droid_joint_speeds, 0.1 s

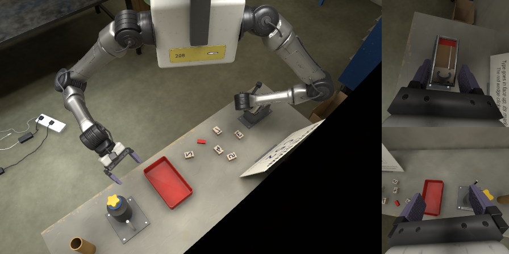R joints -7 51 -5 122 -112 53 -23, 432 -297 318, 53 56 -64, 72 -69 0, 94. L joints 35 49 -118 124 -135 102 -137, 53 317 131, -38 60 -70, 84 54 0, 60. Torso joints 550. Base. Camera 844 -114 1251, -52 6 -85, 11 99 0

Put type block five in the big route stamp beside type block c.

[0.00, 0.00, 0.00, 0.00, 0.00, 0.00, 0.00, 0.00, 0.12, 0.24, 0.32, 0.25, 0.29, -0.28, 0.12, 0.37, 0.000, 0.000, 0.000, 0.00]
